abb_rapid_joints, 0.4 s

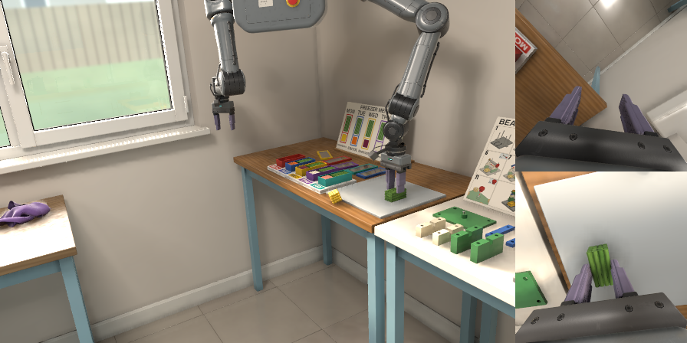R joints -42 54 -69 81 26 -19 117, -186 -384 854, 0 0 -100, 76 65 0, 35. L joints -19 -9 26 110 -8 -90 -29, 285 360 993, 0 0 -100, 18 98 0, 66. Torso joints 721. Base. Camera -1653 -278 1400, 92 24 -30, 22 -97 -9
T_ROB_R: MoveAbsJ [-41.7,53.6,-69.2,81.4,25.5,-18.6,117.2], vmax, fine, tool0;
T_ROB_R: g_MoveTo 35.1;
T_ROB_L: MoveAbsJ [-18.7,-9.2,25.6,110.4,-8.0,-89.6,-29.3], vmax, fine, tool0;
T_ROB_L: g_MoveTo 66.4;
Set_torso [720.7];
Set_base [0.0,0.0,0.0];

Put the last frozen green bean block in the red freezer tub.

T_ROB_R: MoveAbsJ [-43.7,57.0,-68.9,88.1,27.2,-21.4,116.1], vmax, fine, tool0;
T_ROB_R: g_MoveTo 29.6;
